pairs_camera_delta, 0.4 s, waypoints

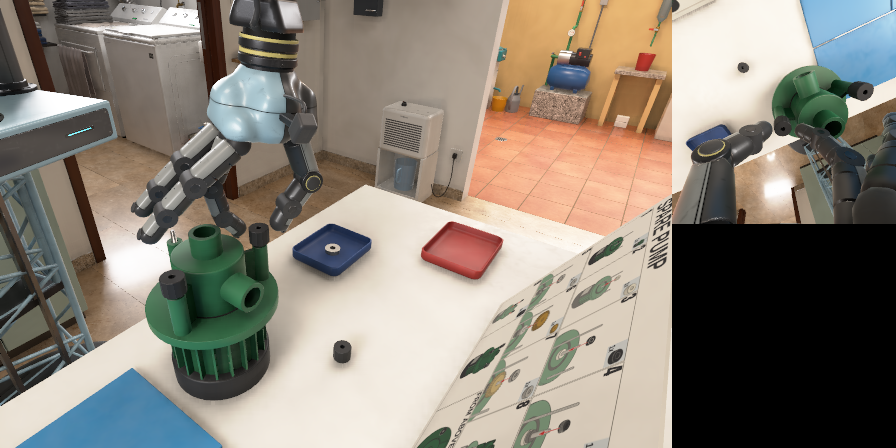R -95 -8 509, -14 88 46, -88 11 -47, 30, tips 0 -28 176, 30 124 157, 0 25 178, -30 124 157. Base. Camera 467, 3 -86 -51

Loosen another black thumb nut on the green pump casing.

position x=+0 y=+3 z=+2 rotation rx=-0.6 ry=+10.8 rz=+6.7 grip=+1 thumb thumb_x=+0 thumb_y=+0 thumb_z=-1 index index_x=+0 index_y=+0 index_z=+0 middle middle_x=+0 middle_y=+0 middle_z=+0 ring ring_x=+0 ring_y=-1 ring_z=+1 | base forward=+0 left=+0 turn_left=+0.0
